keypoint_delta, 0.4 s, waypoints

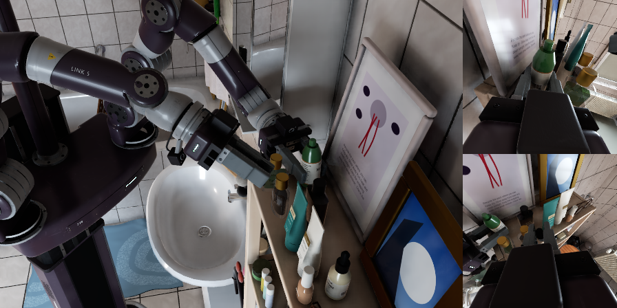R 49 486 511, 82 45 -36, -31 -19 -93, 18. L 149 568 603, 44 9 -89, -90 0 -44, 35. Camera 2066, 0 66 75, 100 0 0

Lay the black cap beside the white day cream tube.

R497573450503469470502478490 L500500500514503507488503494
